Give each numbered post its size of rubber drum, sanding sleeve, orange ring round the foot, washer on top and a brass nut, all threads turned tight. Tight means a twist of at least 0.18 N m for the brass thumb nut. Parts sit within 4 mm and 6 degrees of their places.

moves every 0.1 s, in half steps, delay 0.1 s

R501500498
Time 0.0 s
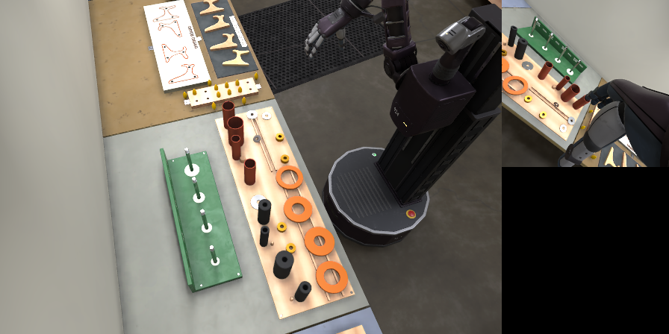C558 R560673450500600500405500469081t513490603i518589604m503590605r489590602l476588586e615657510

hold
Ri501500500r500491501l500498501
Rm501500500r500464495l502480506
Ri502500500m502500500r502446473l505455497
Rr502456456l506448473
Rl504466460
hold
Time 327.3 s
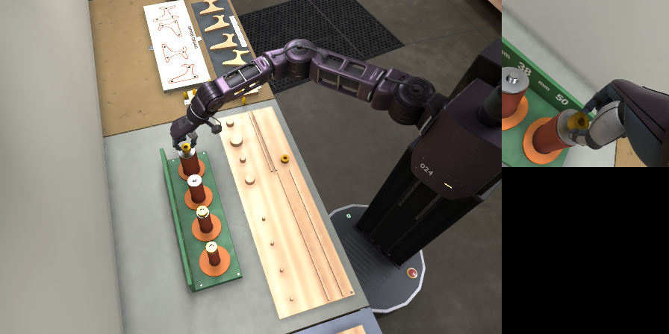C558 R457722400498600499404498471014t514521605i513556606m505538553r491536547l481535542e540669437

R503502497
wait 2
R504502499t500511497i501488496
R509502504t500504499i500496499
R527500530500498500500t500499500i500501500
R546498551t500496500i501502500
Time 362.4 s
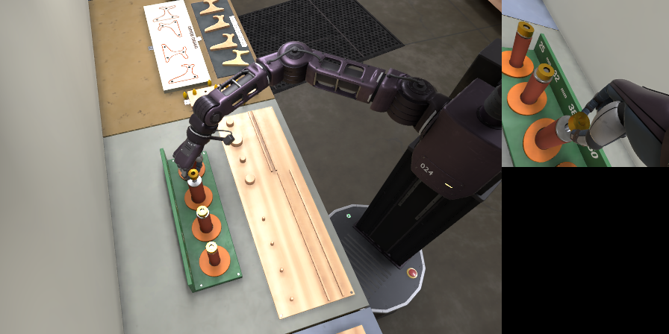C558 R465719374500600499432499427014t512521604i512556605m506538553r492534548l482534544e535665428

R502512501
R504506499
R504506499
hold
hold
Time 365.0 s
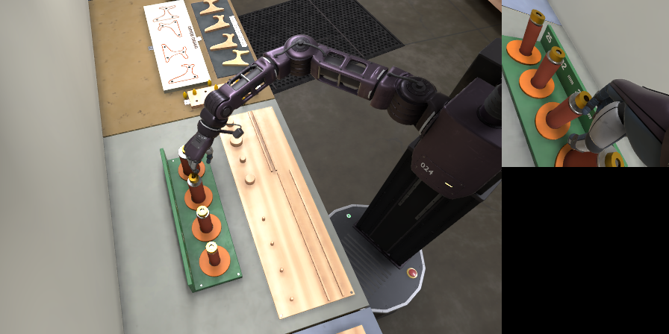C558 R472722381499600499432498427019t512514604i513555604m506537563r492534555l482533550e540667437

R493500442i500510501e477492465
R475500478i499513502
R471500521
R480500554i500501500
R492500567i500497500
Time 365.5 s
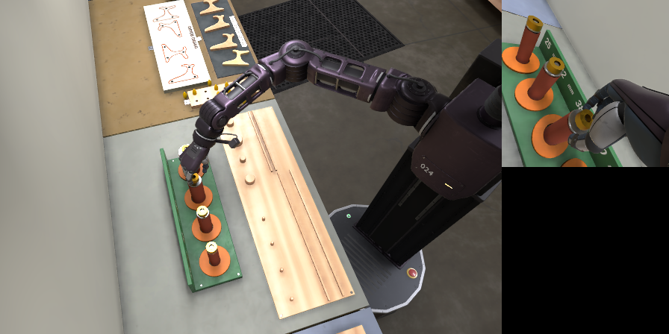C558 R467722378499600498432498426028t513514604i513573606m506537563r492534555l482533550e537666432

R511500551i500490499
R528500519i501486500
R532496474500500500500
R525498443i500499500
R510498435i500504500
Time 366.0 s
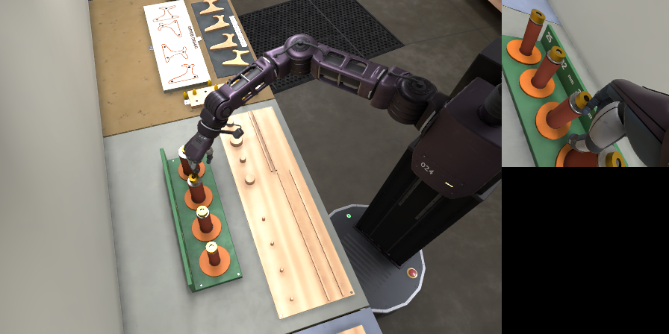C558 R472722380499600499432498427018t512514604i513554604m506537563r492534555l482533550e540666436

R494500443i499511501
R477500480i499514502
R471502521i499510501
R480500554i500501500
R494498566
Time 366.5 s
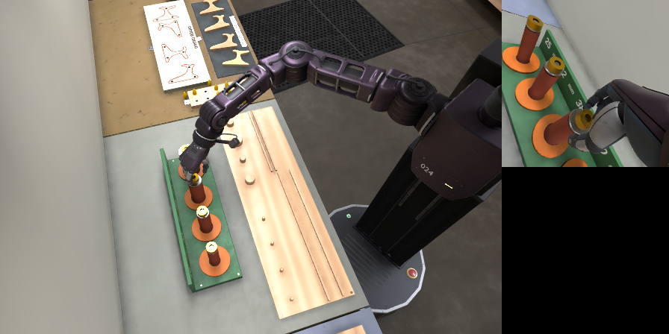C558 R467722378500600498432498426028t513514604i513573605m506537563r492534555l482533550e537667432

R511500551i500490500
R528500519i501486500
R532496474
R525496443i500499500
R510498433e481494472
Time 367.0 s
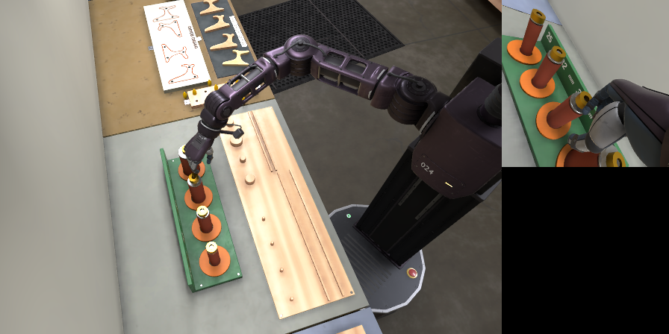C558 R472722380499600499432499427019t512514604i513555604m506537563r492534555l482533550e540666437

R494500443i500510501
R476500482i499514502
R469502524i499508501
R480500554i500501500
R495500568
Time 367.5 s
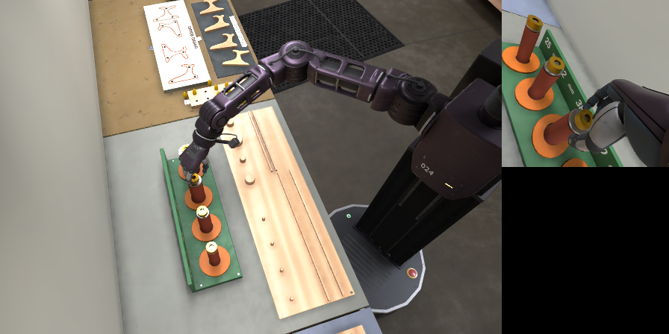C558 R467723378500600498432498426028t513514604i513573606m506537563r492534555l482533550e537666432

R520500555i500490500
R539500532i501486500
R532498509i500494500
R515498500i500499500
Ri500502500
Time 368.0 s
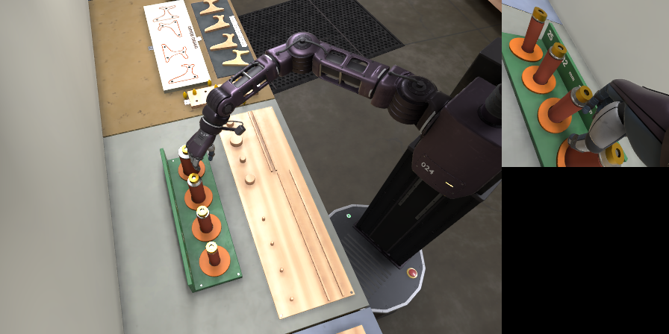C558 R472723386499600498432498427022t512514604i513562605m506537563r492534555l482533550e542666440

hold
hold
R496498472
R492500444
R502500427
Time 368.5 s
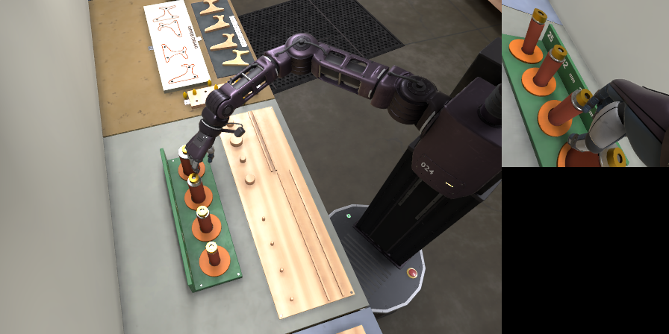C558 R471723382499600499432499427019t512514604i513556604m506537563r492534555l482533550e540666437

R509500424i500509501
R489502447i499516503
R468502482i499512501
R478502525i500502500
R499498554i500498500
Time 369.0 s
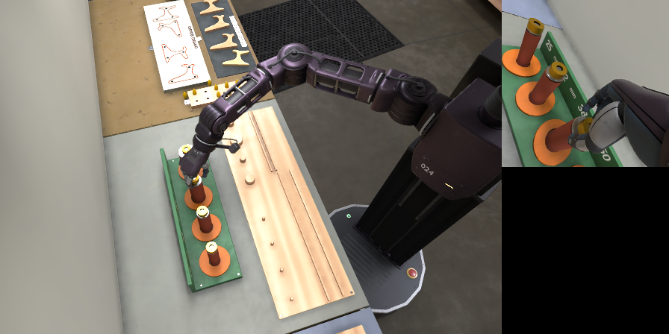C558 R467723373500600499432499427024t513514604i513567605m506537563r492534555l482533550e536667430

R502498570
R498500571
R516500547i500484500
R537498514i501488499
R527498471i500498500
